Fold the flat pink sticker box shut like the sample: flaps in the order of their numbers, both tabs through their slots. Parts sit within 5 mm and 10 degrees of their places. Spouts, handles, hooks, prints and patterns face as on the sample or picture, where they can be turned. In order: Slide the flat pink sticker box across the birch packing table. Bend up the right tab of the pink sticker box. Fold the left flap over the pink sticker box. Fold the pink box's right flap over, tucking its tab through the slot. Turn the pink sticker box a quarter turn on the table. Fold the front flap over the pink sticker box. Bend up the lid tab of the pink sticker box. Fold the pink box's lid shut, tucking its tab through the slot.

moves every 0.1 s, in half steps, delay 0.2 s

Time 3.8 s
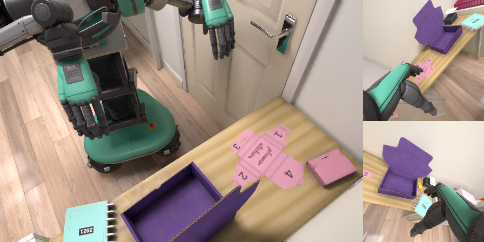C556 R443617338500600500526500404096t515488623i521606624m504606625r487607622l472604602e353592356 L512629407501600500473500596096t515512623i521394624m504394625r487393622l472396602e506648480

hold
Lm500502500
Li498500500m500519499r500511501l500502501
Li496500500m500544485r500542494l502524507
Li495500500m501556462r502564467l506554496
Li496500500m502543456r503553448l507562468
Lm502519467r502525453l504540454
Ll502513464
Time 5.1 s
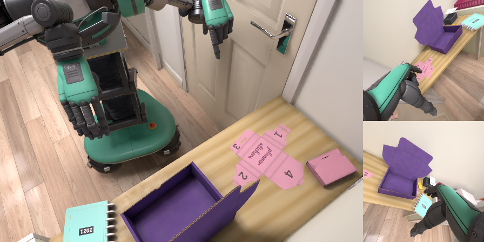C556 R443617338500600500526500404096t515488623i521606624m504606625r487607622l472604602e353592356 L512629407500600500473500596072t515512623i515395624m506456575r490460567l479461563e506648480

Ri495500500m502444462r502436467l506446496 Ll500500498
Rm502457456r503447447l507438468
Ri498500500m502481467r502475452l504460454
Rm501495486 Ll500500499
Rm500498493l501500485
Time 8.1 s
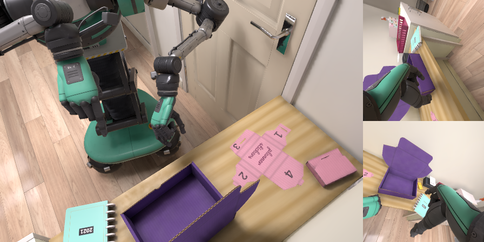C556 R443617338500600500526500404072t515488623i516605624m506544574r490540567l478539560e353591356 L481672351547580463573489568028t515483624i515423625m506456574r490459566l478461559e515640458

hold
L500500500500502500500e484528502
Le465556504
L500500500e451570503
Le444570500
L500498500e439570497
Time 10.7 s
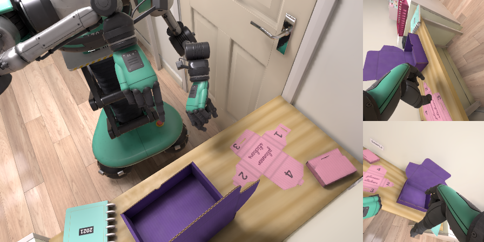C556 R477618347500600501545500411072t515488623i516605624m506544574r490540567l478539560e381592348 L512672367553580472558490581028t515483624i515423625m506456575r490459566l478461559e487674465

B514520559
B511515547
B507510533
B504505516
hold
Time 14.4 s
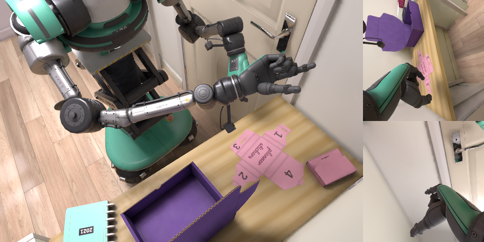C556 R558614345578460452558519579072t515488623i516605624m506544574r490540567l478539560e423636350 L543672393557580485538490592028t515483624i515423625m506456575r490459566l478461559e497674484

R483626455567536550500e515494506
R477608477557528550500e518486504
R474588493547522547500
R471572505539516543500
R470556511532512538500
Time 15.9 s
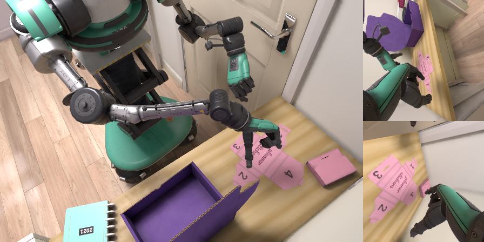C556 R544669332525576439583516554072t515488623i516605624m506544574r490540567l478539560e430631353 L543672393557580485538490592028t515483624i515423625m506456575r490459566l478461559e497674484

R505592458t500511501i500489501 L543510438
R506580462t500513500i500487500 L552512424
R503550478500502500500t500512500i500487500 L560514415e532480424
R501518492t500513500i500487500 L565518411e531476420
R500500500t500514500i500487500 L568520414499500498500e531470423
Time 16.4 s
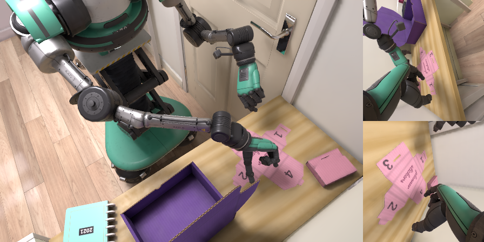C556 R545685324525576440583516554054t515500624i515593625m506544574r490540567l478539560e434634358 L551674381557581485538490592028t515483624i515423625m506456575r490459566l478461559e503672474

Rt500513500i500488500 L571528419e529466429
Rt500510500i500488500 L572542426499498498500
Rt500509500i500488500 L567554440
Rt500508500i500490500 L541540465
Rt500509500i500495500 L516514488
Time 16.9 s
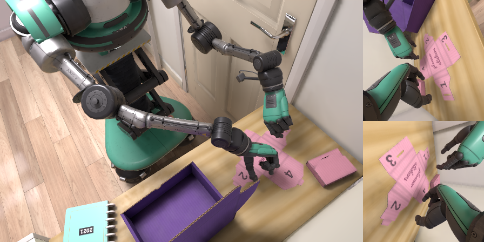C556 R545687323524576439583516553024t515519624i515573625m506544574r490540567l478539560e435634359 L569681360557581486538489592028t515483624i515423625m506456575r490459566l478461559e511663455

Rt500500499
Rt500505498i501492498m500500499r500501498l501500498
Rt500503500i500498500m500500501r500500499l501500499
Rt500505500i500496499m500499500r500500499
Rt501509498i501493498m500500497r500500498l500501498
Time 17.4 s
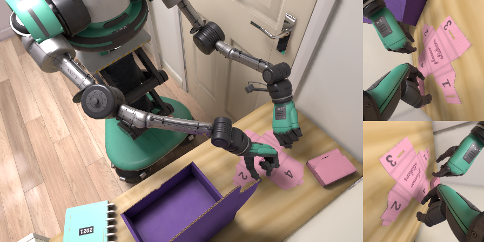C556 R545687323524576439583516553012t515527624i515564625m506544574r490540566l478539560e435634359 L574686355558580486537490592028t515483624i515423625m506456575r490459566l478461559e512660450

R497506500t500500501i500502501m500500501r500500501l500500501 L500506500
R496520498t500502500i500498500m500501500r500501500l500500501 L500518500
R495534497t499496502i499506502m500500502r500500502 L497530500
R493538498 L496536501
R492534503 L493530501
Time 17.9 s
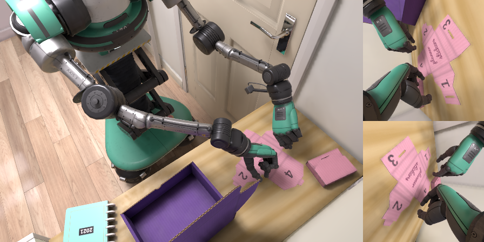C556 R545689323524576439583516553004t515532624i516560625m506544574r490540565l479539559e435635359 L574688355558580486537490592028t515483624i515423625m506456575r490459566l478461559e512661451

R495524509t500499500 L487520500
R484516518 L477512506500504500500
R462516530502500503500i500503500 L463512514501508502500
R443516534504500505500e428532457 L454510519504510502500
R436516535505502506500i500503500 L452510520505512503500
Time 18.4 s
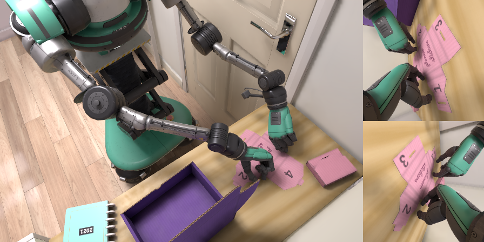C556 R543695324525575439583515553007t515530625i515561625m506544574r490540566l479539560e433638360 L571694355558580484538490592027t515483624i514424625m506456575r490459566l478461559e510663452

R448516528505502506500 L462510517505510503500
R471516515 L482510509i502499501
hold
hold
Ri500499501
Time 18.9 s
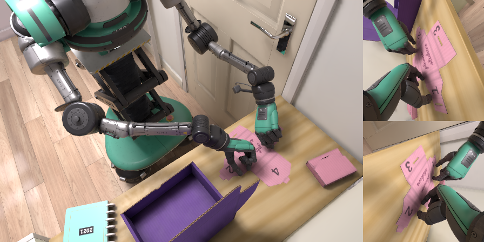C556 R532695332525576440584514553009t515530624i515565625m506544574r490540566l479539560e419644352 L562694359556581481545490589027t515483624i514424625m506456575r490459566l478461559e507667458

L498510501503502500500i503499501 B499499500
B491495500
Li503498501 B478488500
Ri501498500 B466482500
B462479500
Ri501497499 B468482500
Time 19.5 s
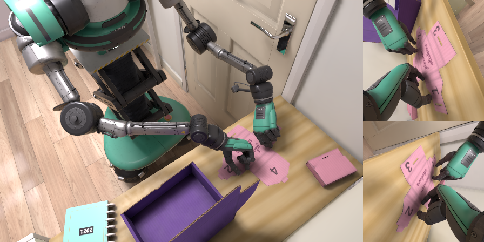C556 R529695333525576441584514553009t515530624i515565626m506544574r490540566l479539560e415643354 L560694360556580480545491589027t515483624i514424626m506456574r490459566l478461559e503667460

Li503498500 B481490500
Li502498500
hold
Li501498500
hold
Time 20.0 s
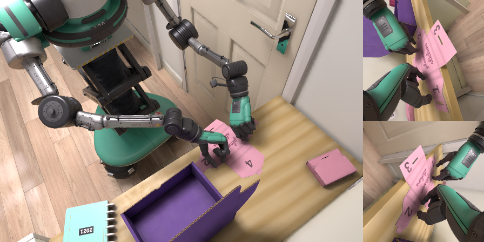C556 R513695339525577441584514553007t515530624i515562625m506544574r490540566l479539560e401644359 L543693366556580480545490589028t515483624i516423626m506456574r490459566l478461559e489667466

Ri499505501 Li500499500
Ri499505501
Ri499506502
hold
Ri499507502
Ri499508502
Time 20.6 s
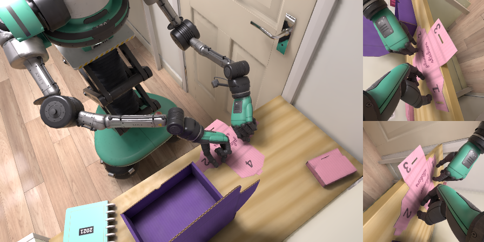C556 R514695339524577441583515553006t515530624i516559624m506544574r490540566l479539560e401644359 L544693366556581480546491589028t515483624i516423625m506456575r490459566l478461559e489667465

R499504498501500502500i499509502 L499504498501504502500i500500501
R480506503505502503500 L486504498502518503500
R459508506508504507500i499509502 L472506499507530505500
R436512512510504510500 L456508502508538507500
R425516515513504510500 L448510502508540507500i501495500
R430518511513504510500i500502500 L453512501508540507500i501493500
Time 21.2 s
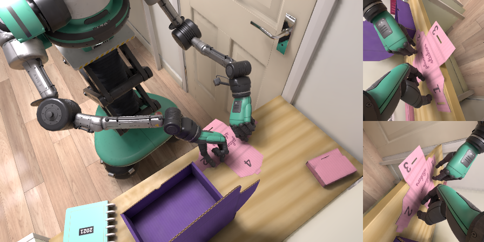C556 R510694340523579443584514552009t515530624i515566626m506544574r490540566l479539560e397644357 L542693366552582475555490583026t515483624i515427625m506456574r490459566l478461559e491666466

R446520509511504511500i501500500 L463514498509538505500i501492500
R468522505i501498499 L479512499507524505500i501490501
R484522502i501496499 Li501488501
Ri501495499 Li501487502
Ri501493499 Li502486502
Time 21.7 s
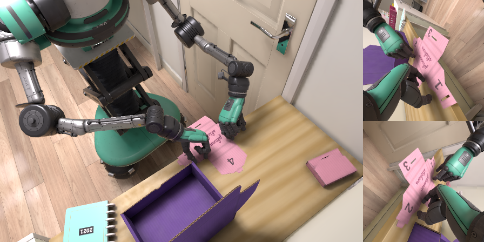C556 R497694343518584449585513551011t515530624i514570626m506544574r490540566l479539560e386646354 L532694366540585465577490563025t515483624i515429624m506456574r490459566l478461559e494664466

Ri501493499 Li502485502
Ri502492499 Li502485501e482508486
Ri502492499 L496514498i502485501e470512478
Ri502492499 Li502485500e470512478
Ri501492499 L496516498504502499500i502485500
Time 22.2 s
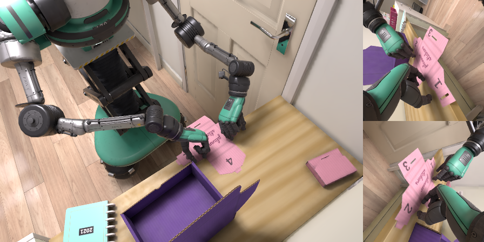C556 R497694343518584449585513551010t515530624i515567626m506543574r490540566l479539560e386646354 L532693366539585465578491562026t515483624i515426625m506456574r490459566l478461559e493665465

Li501485500
Ri501494499
hold
hold
Re502512509 Li501486501
R493520495i501495498e504534528
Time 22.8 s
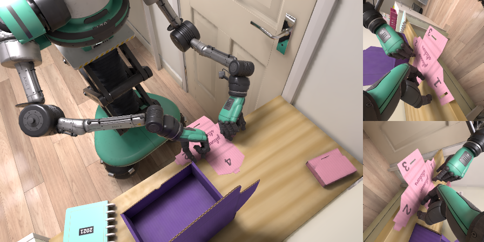C556 R497694344518584449585513551008t515530624i515563626m506543574r490540566l479539560e386646354 L532693366539585464578490562028t515483624i515423625m506456575r490459566l478461559e489666462

Re506552543
Re509556551
Ri501499500e512554557 Li502489500
Re515550562 Li502490500
Ri500500501e520546565
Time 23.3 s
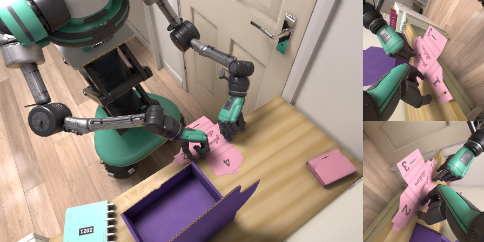C556 R497695343517584449585513551006t515530624i516560624m506544574r490540566l479539560e387654361 L532693366539585464578491562029t515483624i514421626m506456575r490459566l478461559e489666462

Ri500501501e525540567 Li502491500
Re527534570
Ri500502501e529528569 Li502492500
R495520497
Ri500503501e510506520 Li502493501
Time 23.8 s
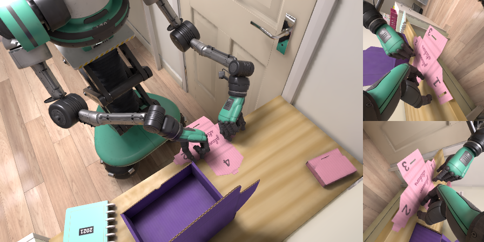C556 R496694343517584449585514551006t515530624i516560625m506544574r490540566l479539560e392665378 L532693366539585464578491562029t515483624i515421625m506456575r490459566l478461559e489666462

hold
Ri500504501
Li502493500
R494520499502502506500i500504501 L496516501i503494500
R487520510502504506500i500505501e484506495 L492516509504504499500
R481520518501506504500i500505501e473508491 L488512514506508501500
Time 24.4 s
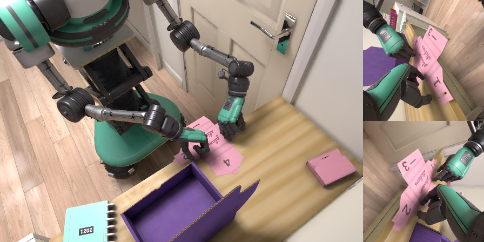C556 R496694343517584449585514551007t515530624i515561625m506544574r490540566l479539560e395667384 L531693366539585464578491562029t515483624i515422626m506456574r490459566l478461559e489666462

R482520516i500505501e478506494 L491500507508516501500i503495501
R491518507505500503500e488502494 L490494497512520503500
R493510498513494497500i500506501e484496480 L478496494517512509500i502496501
R479502493520492487500e460496468 L466502496520504515500i501496500e511486481
R441502490521494478500i500507502e416510480 L469510496517500512500e513486490
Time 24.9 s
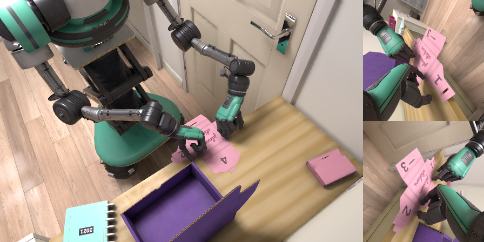C556 R494694345516584449586513548007t515530624i515561625m506544574r490540566l479539560e391668382 L529693367535587464583489554029t515483624i517421626m506456575r490459566l478461559e491665462

R408504493521498471500i499507502 L485516497512500506500i500491500e512488496
R390506499518500468500 L496522501
R397510507517498469500i500499500 L500526503i499489501
R431514513512494476500i500496499 L500526503i499489501
R467514513510492480500i500496499 Li499488501
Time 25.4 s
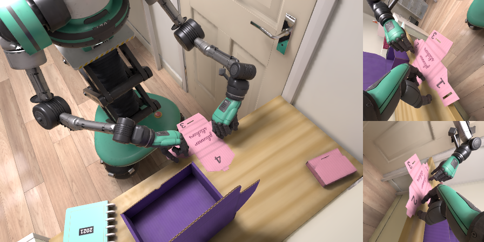C556 R478694345535586464584487552009t513532624i515568627m506544574r490540566l479539560e369672381 L525693367528592473585490552026t515483624i516427625m506456575r490459566l478461559e494662459

R486514511509490483500i500497499 L501524502i500487502
R491514507509490485500i500498499 Li500486502
R495510504504494492500i500497499
Li501485501
hold
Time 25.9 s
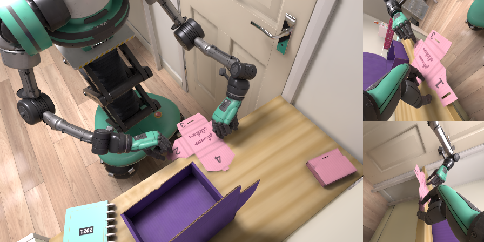C556 R469697349554580474576467556009t515530624i515565626m506544574r490540566l479539560e355672387 L525693367527592472585491552026t515483624i515426625m506456574r490459566l478461559e494662459

Ri500497500 Li501484501
R500500497
R499482496i500496500 Li501483500
R504468492501500504500
R517468489497502515500i500499500 Li501482500
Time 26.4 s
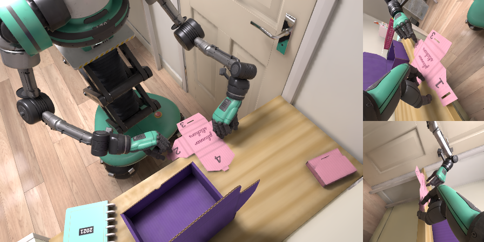C556 R468697349555580474575466556008t515530624i515564626m506544574r490540566l479539560e354672387 L525693367527592472585491552026t515483624i515426625m506456574r490459566l478461559e494662459

R534480489493502523500i500502500
R550486489491504527500 Li501482501
R559490487492506529500 Li502481501
R563492489492506529500
R561498493492504529500
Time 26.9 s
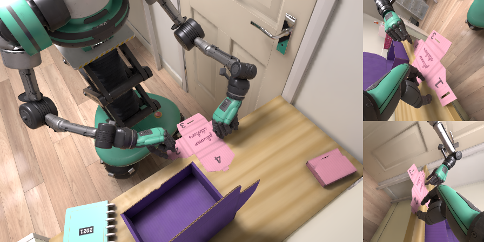C556 R474690347543585470580479556007t515530624i515562625m506544574r490540566l479539560e362670379 L525693367527592472585491552027t515483624i515425625m506456574r490459566l478461559e494662459

R561504500494504525500 Li501481500
R559508504494504522500
R552512505496504521500e565474485 Li501480500
R541516504496504518500e548470480
R523520500503504513500e529476482
